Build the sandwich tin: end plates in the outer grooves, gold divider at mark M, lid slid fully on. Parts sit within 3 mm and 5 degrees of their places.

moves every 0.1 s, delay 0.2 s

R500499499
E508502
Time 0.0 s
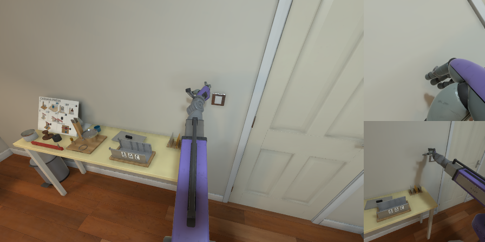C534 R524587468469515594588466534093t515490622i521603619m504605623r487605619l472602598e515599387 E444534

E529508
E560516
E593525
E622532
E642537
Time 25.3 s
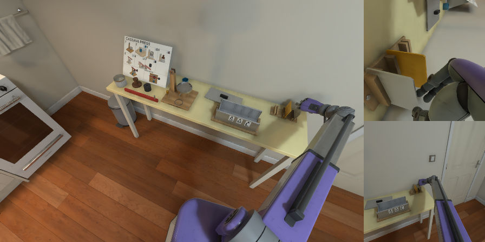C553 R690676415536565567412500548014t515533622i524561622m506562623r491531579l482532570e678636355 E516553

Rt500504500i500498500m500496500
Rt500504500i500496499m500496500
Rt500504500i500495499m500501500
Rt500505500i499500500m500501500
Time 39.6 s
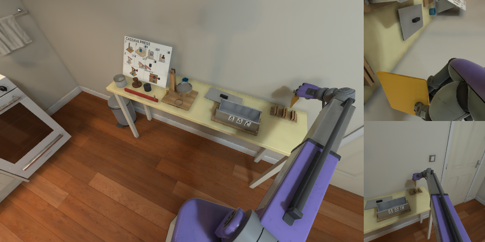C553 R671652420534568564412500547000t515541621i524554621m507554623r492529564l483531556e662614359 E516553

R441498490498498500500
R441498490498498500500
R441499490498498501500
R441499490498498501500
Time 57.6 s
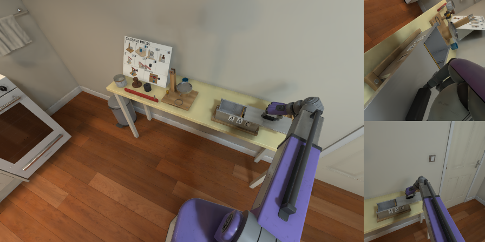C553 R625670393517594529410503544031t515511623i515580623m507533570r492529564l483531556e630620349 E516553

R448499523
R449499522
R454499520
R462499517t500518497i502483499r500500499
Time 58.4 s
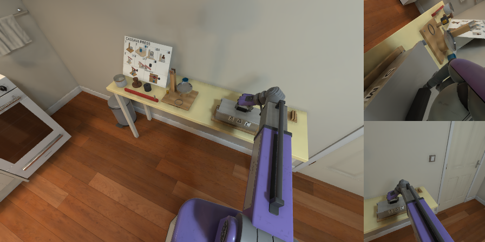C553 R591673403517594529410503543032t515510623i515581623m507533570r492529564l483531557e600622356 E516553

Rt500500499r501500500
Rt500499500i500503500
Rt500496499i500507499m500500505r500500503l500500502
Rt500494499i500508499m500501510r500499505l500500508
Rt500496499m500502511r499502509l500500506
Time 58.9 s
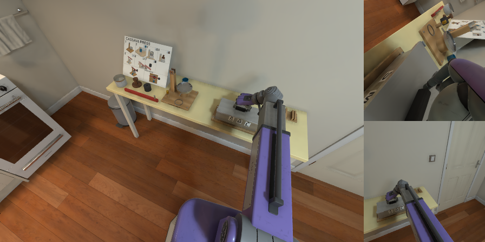C553 R590670409517594529410503543036t515507622i515582623m507533570r492529564l483531556e598620363 E516553

Rt500499500m500503509r499502507l500501509
Ri500502500m500502507r499501504
Rt500501500m500502505r500501503l500502506
Rt500501500r500501503
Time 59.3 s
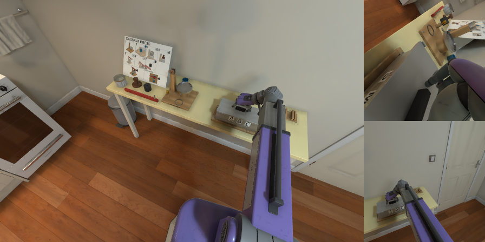C553 R590673403517594529410503543046t515501622i515591622m507534582r492530573l483531564e598622357 E516553

R501499499
Rl500500502
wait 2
R500487499t500496500i500504499
R500473498t500495500i500505499
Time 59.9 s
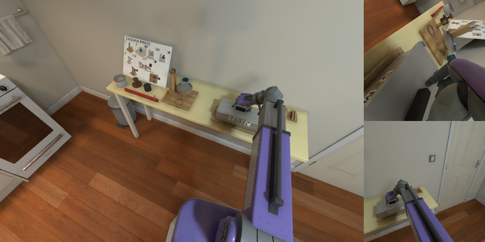C553 R590673403517594529410503543046t515503622i515592622m507536587r491531578l482532570e598622357 E516553

R498460493
R496454488
R492454480500500501500
R489458475
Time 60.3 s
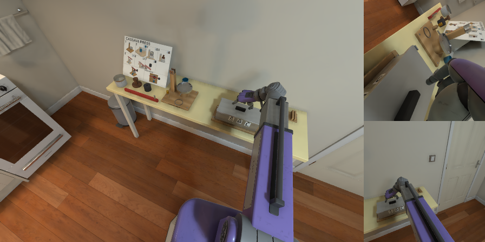C553 R590664403517594529410503543053t514498622i515596621m507536587r491531578l482532570e598615356 E516553

R489468475
R491477481
R495487489
hold
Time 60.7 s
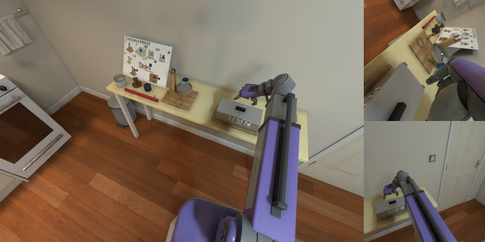C553 R586648395516594529410502543054t515498622i515597621m507536587r491531578l482532570e595602348 E516553

hold
hold
hold
hold
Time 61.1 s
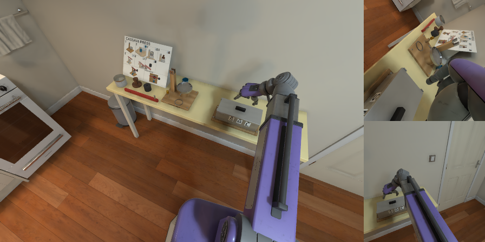C553 R585645392516594529410502543054t515498622i515597621m507536587r491531578l482532570e594600346 E516553

hold
hold
hold
hold
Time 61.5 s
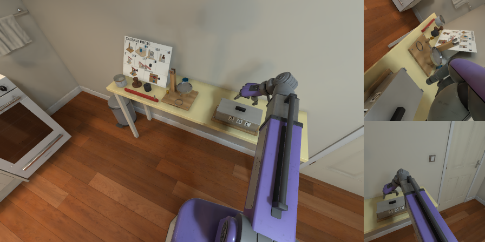C553 R585645392516594529410502543054t515498622i515597621m507536587r491531578l482532570e594600346 E516553

hold
hold
hold
hold
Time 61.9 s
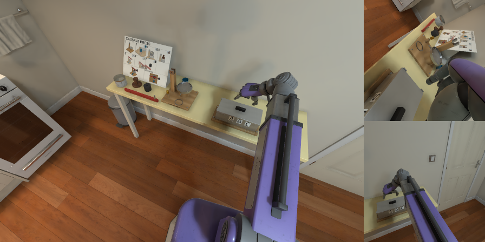C553 R585645392516594529410502543054t515498622i515597621m507536587r491531578l482532570e594600346 E516553

done
